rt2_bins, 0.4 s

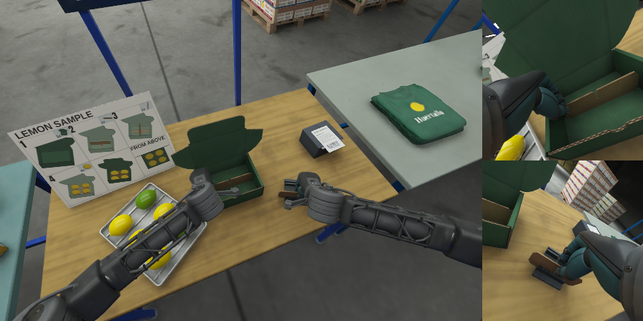R 442 -327 58, 5 -4 -100, 88 -47 6, 0, tips 15 39 124, 24 52 126, 6 53 125, -10 40 63. L 577 -46 57, 13 -8 -99, -99 -4 -13, 0, tips 16 -41 124, 17 -53 126, 6 -45 62, -10 -43 55. Camera 226 -26 728, 51 -20 -83, -37 -93 0

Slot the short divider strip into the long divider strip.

0 128 128 134 128 128 128 255 128 128 128 128 127 128 128 127 128 128 128 125 128 128 128 128 128 132 255 128 128 128 128 128 128 128 128 128 128 128 128
